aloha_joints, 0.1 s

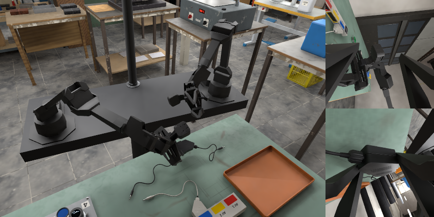R joints 39 51 48 46 72 -63, 445 23 52, -27 66 -70, -96 -12 25, 50. L joints 61 9 125 -135 60 39, 401 104 198, 91 -40 10, -22 -28 94, 64. Camera 965 -256 718, -73 29 -62, 35 94 2
[1.072, 0.165, 2.174, -2.362, 1.049, 0.689, 0.97, 0.685, 0.894, 0.830, 0.795, 1.255, -1.106, 0.75]

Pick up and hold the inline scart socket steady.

[1.072, 0.165, 2.174, -2.362, 1.049, 0.689, 0.97, 0.732, 0.883, 0.866, 0.717, 1.136, -1.134, 0.60]
